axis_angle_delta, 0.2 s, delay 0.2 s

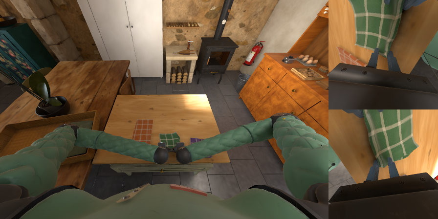R 435 -100 804, 48 4 -88, 88 0 48, 25. L 433 11 809, 48 -3 -88, -88 0 -48, 26. Base. Head 0 50. Camera 138 -1 1608, 64 0 -77, 0 -100 0

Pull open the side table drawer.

right position: 0.0 0.0 0.4
left position: 0.0 0.0 0.4; rotation: -0.14 -0.99 -0.01 0.1
